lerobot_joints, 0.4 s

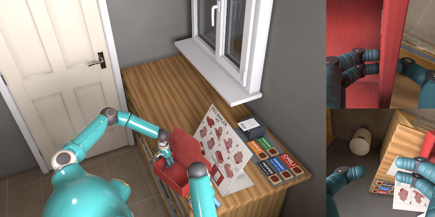R joints 127 102 -90 127 110 -88 -39, 362 -312 328, 25 0 -97, 1 100 1, 40, tips 0 -29 130, 12 28 131, -12 28 130. L joints 99 43 -108 79 104 -59 -39, 529 151 15, 1 0 -100, 1 100 0, 4, tips 0 14 129, 12 -7 130, -12 -7 131. Torso joints 478. Base. Camera -175 -766 1389, 48 60 -64, 74 -67 -8
{"right_j1.pos": 127.1, "right_j2.pos": 101.7, "right_j3.pos": -89.6, "right_j4.pos": 126.7, "right_j5.pos": 109.9, "right_j6.pos": -88.3, "right_j7.pos": -38.8, "right_grip.pos": 32, "right_thumb_x.pos": 0.0, "right_thumb_y.pos": -29.2, "right_thumb_z.pos": 129.7, "right_index_x.pos": 11.5, "right_index_y.pos": 27.6, "right_index_z.pos": 130.6, "right_middle_x.pos": -11.5, "right_middle_y.pos": 28.0, "right_middle_z.pos": 130.5, "left_j1.pos": 99.4, "left_j2.pos": 43.3, "left_j3.pos": -107.6, "left_j4.pos": 79.4, "left_j5.pos": 104.5, "left_j6.pos": -58.8, "left_j7.pos": -39.3, "left_grip.pos": 3, "left_thumb_x.pos": 0.0, "left_thumb_y.pos": 14.2, "left_thumb_z.pos": 129.3, "left_index_x.pos": 11.5, "left_index_y.pos": -6.7, "left_index_z.pos": 130.2, "left_middle_x.pos": -11.5, "left_middle_y.pos": -6.7, "left_middle_z.pos": 130.7, "t1.pos": 477.5, "forward.pos": 0.0, "left.pos": 0.0, "turn_left.pos": 0.0}

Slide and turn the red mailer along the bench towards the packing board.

{"right_j1.pos": 127.1, "right_j2.pos": 101.8, "right_j3.pos": -89.7, "right_j4.pos": 126.6, "right_j5.pos": 109.9, "right_j6.pos": -88.2, "right_j7.pos": -38.9, "right_grip.pos": 31, "right_thumb_x.pos": 0.0, "right_thumb_y.pos": -28.6, "right_thumb_z.pos": 129.5, "right_index_x.pos": 11.5, "right_index_y.pos": 27.8, "right_index_z.pos": 130.2, "right_middle_x.pos": -11.5, "right_middle_y.pos": 28.1, "right_middle_z.pos": 130.4, "left_j1.pos": 99.5, "left_j2.pos": 43.1, "left_j3.pos": -107.7, "left_j4.pos": 79.1, "left_j5.pos": 104.6, "left_j6.pos": -59.0, "left_j7.pos": -39.2, "left_grip.pos": 0, "left_thumb_x.pos": 0.0, "left_thumb_y.pos": 1.9, "left_thumb_z.pos": 122.1, "left_index_x.pos": 11.5, "left_index_y.pos": 4.0, "left_index_z.pos": 123.0, "left_middle_x.pos": -11.5, "left_middle_y.pos": 2.5, "left_middle_z.pos": 126.0, "t1.pos": 477.5, "forward.pos": 8.9, "left.pos": -66.4, "turn_left.pos": 7.2}
